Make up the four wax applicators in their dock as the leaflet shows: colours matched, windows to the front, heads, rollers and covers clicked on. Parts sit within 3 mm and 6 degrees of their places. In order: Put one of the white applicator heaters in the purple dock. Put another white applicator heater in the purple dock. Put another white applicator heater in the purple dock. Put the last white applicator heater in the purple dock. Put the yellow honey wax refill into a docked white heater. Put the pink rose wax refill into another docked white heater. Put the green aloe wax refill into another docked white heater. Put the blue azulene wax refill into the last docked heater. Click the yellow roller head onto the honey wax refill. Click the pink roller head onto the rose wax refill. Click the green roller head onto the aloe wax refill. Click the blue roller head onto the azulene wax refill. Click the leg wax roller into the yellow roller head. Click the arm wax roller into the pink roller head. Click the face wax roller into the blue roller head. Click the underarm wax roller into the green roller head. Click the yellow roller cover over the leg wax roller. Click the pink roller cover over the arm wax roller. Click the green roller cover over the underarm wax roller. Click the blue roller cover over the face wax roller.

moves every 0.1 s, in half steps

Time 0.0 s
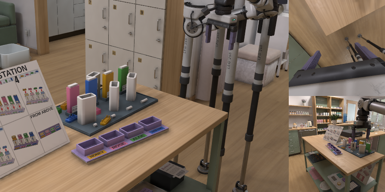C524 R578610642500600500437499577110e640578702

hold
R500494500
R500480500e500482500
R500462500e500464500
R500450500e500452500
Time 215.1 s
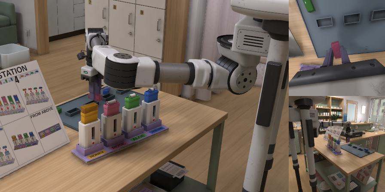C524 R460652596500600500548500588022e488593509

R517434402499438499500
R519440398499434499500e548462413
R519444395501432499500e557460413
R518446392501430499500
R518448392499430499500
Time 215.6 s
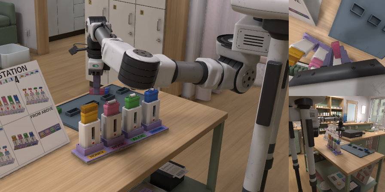C524 R465637570500600501493499600022e501584487

R520446394499432499500
R519448395499432499500e577466430
R517456399500436500500e577468438
R516472409499442499500e570476448
R512498436499460499500e549492464
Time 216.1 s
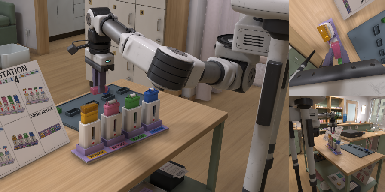C524 R469625545500600500441500581022e519577470

R507518465499478499500e527504478
R501518487500492500500e508508491
R500508497e503502497
hold
R501500501500500500500
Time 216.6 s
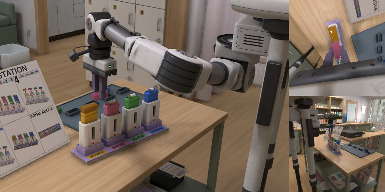C524 R470628541500600500433500574022e522577468

hold
R503502503501500501500
R507504507503500506500
R516506515504500510500
R526508522506500514500
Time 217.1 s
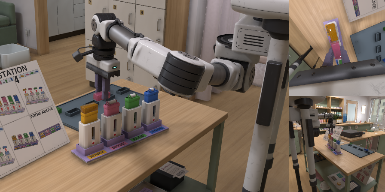C524 R472629543496600502433496574022e524578466

R531510528507502518500
R533512529509502520500
R530510527509502517500
R523508520507500513500
R513510513504500507500
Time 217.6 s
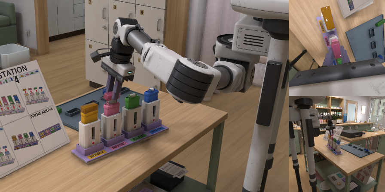C524 R479631548483598508435482574022e529581463

R506514506
R501514501
R503512497e504500499
R503508497e506498497
R501508499
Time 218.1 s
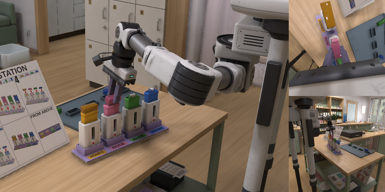C524 R480634549482598509435481574022e529582462

R497506500
R492504500
R492500500497500494500
R493502502494500486500
R496504501490498479500
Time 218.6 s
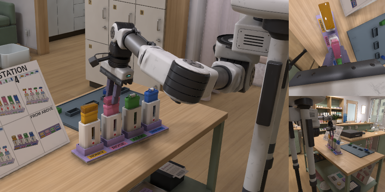C524 R479635549488599507434487574022e527582463

R497506500487498473500
R500506500490500476500
R503506500
hold
R503504500
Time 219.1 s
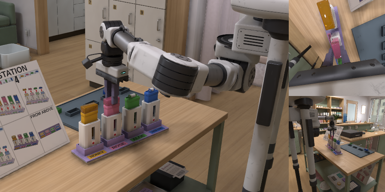C524 R479635549501600501433500574022e520580468

hold
R500504500
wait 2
R500510500
R500518500
R500524500
R500530500e499504501
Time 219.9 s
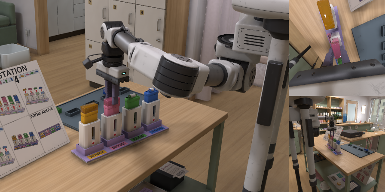C524 R479636549500600501433499574022e520581468

Re499504501
hold
hold
R499520499
R499510499
R499506499
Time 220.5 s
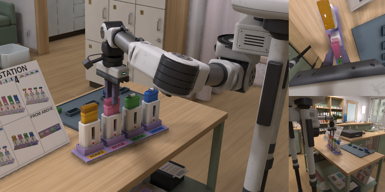C524 R479636549500600501433500574022e521580468

R500502500499498499514
R500502500
hold
hold
hold
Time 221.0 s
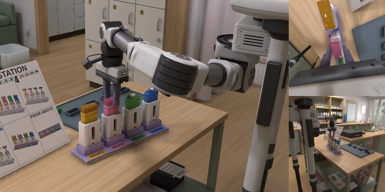C524 R479636549501600500433501574036e520580468

hold
R500496500500500500505
R500480500
R499462501500502500500
R492446509500506500500
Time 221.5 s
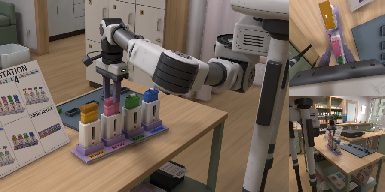C524 R479634549501600500433500574041e521578469

R482442519500512500500
R458466540500526500500e458486540
R438500557500538500500e437502556
R425532572500546500500e422520569
R422548575500546500500
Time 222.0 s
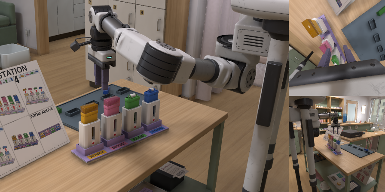C524 R468627559501600500453500588041e509577480

R420554573500548503500
R420556573500548503500
R422556575501548501500e440536581
R422556575501548501500
R420556573501548501500
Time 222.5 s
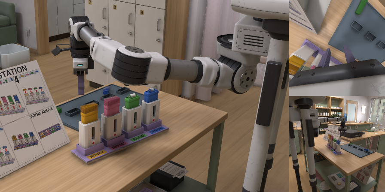C524 R448640578501600500492500600041e493586500

R420556573500548503500
R420558573500548503500e460532601
R422556575500548503500
R422554572500548503500
R426554570501546501500
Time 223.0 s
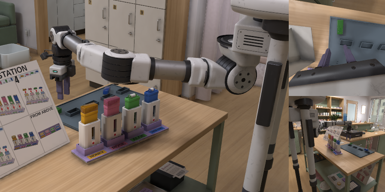C524 R429654596501600500533500594041e484596525

R440544556500536500500
R458532537500526503500
R478514517500514503500
R492506506
hold
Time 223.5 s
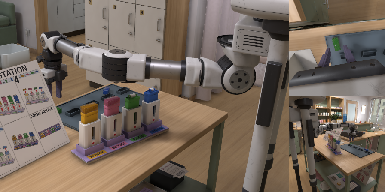C524 R420660605501600500551500586041e482601540

hold
hold
R499514499500498500500
R499530499500496500500e497508497
R499542499
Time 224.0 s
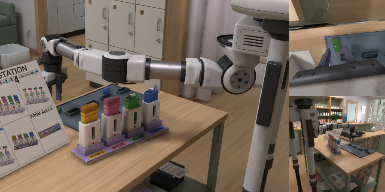C524 R420663605501600500550500587041e482602540

R499544499
R501540499
R500534500
R500520500
R500512500
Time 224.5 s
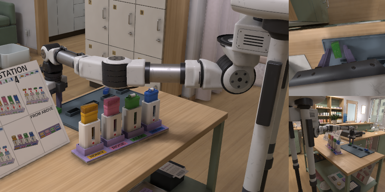C524 R420672605501600500549500587041e482606540

hold
hold
R500500500500500500460
hold
hold
hold
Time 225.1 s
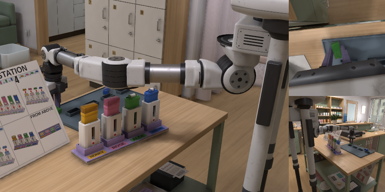C524 R420672605501600500549500587022e483606540

hold
hold
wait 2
R503484500500498500500
R510464498500496500500
R531442494500488500500e500464460
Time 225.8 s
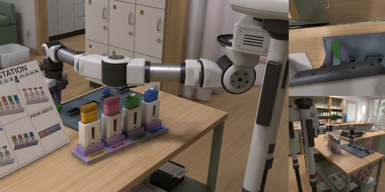C524 R421668605500600500548500588022e482605539

R554432488500478500500
R570434482500470500500
R579446476500466500500e509464428
R583454472499464499500
R583456469500464497500
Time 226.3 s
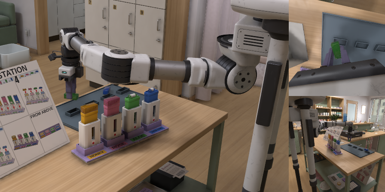C524 R437655600499600500526500597022e484595522

R580456466501462499500
R579458462501462499500e520472436
R577458458500462497500e525466437
R574456455500464497500e529464436
R570456451500464497500
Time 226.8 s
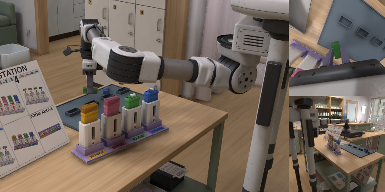C524 R458643589500600500491500600022e490588506

R567456448499462499500
R566458444499462499500
R564458443500462500500e544468434
R560456438501464499500e550468434
R559456434501462499500e554470436
